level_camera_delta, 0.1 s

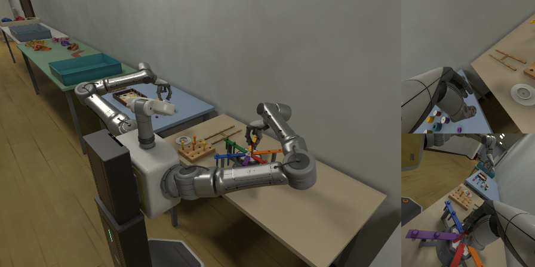R 251 734 1104, 0 100 0, -66 0 75, 11, tips 16 38 135, 25 65 136, 7 65 136, -11 44 67. L -235 704 1581, 0 100 0, -79 0 -61, 28, tips 15 -28 134, 26 -73 136, 7 -73 135, -11 -43 71. Base. Camera 952, 0 52 85, 100 1 0

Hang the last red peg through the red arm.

R547500477500513500489t500503500i500498499m500498499r500500500 L500500500500500500501t500500500i500500500m500501500r500500500 B500500500
